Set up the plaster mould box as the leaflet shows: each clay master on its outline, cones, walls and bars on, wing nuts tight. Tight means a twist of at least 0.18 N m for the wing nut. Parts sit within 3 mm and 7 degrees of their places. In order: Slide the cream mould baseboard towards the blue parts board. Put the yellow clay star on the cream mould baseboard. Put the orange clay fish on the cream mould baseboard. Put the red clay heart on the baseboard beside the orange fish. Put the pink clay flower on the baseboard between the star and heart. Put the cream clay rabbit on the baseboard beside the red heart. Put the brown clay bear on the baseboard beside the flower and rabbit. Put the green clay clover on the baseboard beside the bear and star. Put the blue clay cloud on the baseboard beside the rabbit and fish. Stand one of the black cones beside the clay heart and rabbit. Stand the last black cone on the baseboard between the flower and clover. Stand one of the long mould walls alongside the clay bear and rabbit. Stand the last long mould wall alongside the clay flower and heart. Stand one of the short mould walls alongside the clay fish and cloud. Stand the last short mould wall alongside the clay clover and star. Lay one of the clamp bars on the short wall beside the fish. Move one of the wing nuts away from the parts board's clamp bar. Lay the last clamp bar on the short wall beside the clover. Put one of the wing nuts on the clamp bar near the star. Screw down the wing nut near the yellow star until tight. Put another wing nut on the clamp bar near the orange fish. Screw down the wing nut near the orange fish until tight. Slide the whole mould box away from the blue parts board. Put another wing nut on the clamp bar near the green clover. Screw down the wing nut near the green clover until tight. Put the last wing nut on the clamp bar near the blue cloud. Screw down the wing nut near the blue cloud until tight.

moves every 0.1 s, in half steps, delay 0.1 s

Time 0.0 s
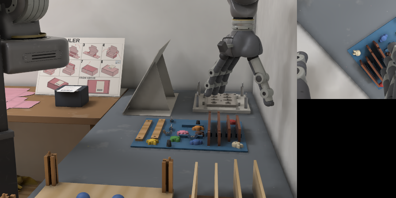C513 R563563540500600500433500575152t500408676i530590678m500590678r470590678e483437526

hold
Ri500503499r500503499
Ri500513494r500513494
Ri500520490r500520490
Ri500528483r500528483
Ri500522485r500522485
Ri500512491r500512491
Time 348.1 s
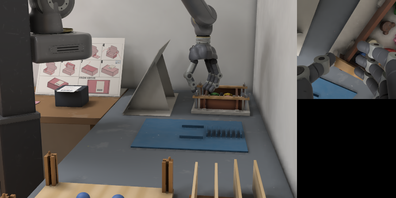C513 R556586677500600499594501534041t500465677i530529678m500529678r470529678e496450638

R525500472500488500500t500504499
R509500465502488501500t500504499
R492500462502490501500t500503499
R476500470500490500500
R465502481498488499500
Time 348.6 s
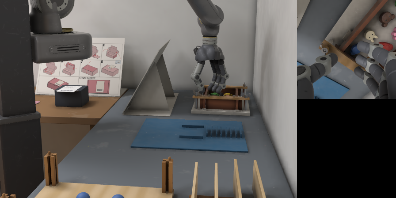C513 R559586670499600500590501543035t500471675i530529678m500529678r470529678e498450633

R460502498500488500500t500498501
R460500513500490500500t500496501
R469500528500490500500t500495501
R481500540500488500500
R497502544500488500500t500496501
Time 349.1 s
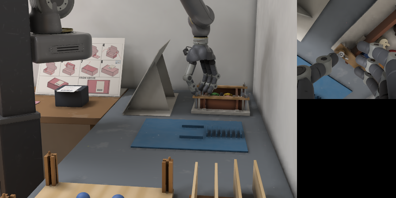C513 R550586671500600500585500552035t500470675i530529678m500529678r470529678e495445633

R511502540500490500500
R525500528500490500500e516524504
R536500517500490500500t500502500
R538500499500490500500
R533500484500490500500t500504499
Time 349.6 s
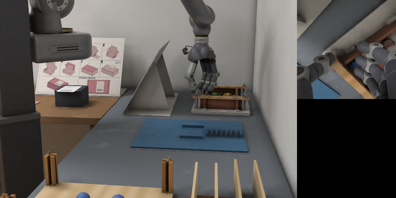C513 R555587679500600499579501562041t500465677i530529678m500529678r470529678e497451636

R521500470501490498500t500505499
R508500462501488498500
R490500461500488500500
R475502468500488500500
R464502483500490500500
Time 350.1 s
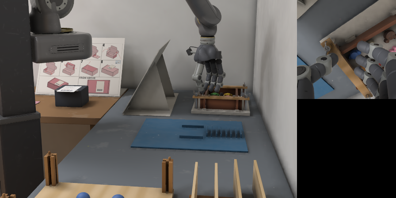C513 R557587672500600499572500570034t500472675i530529678m500529678r470529678e498448630

R460500498500490500500t500497501
R461500514499490502500t500496501
R466500529499488502500t500495501
R479502539500488500500
R495502542500490500500
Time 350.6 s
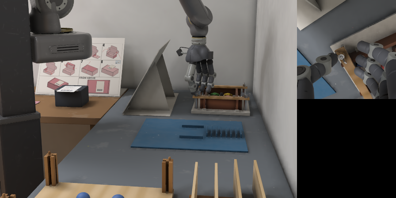C513 R548587674500600499563501577037t500468676i530529678m500529678r470529678e495445632

R512502538500490500500
R527502529500490500500
R535502515502490501500t500502500
R536502498502490501500t500503500
R532500481501490498500t500504500
